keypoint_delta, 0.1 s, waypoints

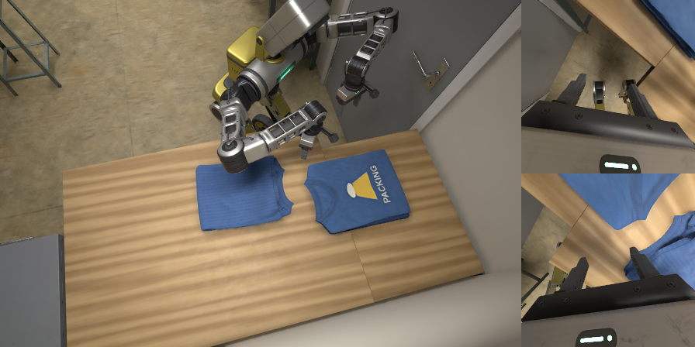R 202 1104 555, 4 100 -8, -35 -6 -93, 75. L 370 1104 726, 9 99 -14, -81 -2 -59, 75. Base. Camera 1223, 2 93 38, 100 -3 0

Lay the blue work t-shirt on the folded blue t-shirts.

R501500501499500500499500500 L500500501500499500500499500 B510498405
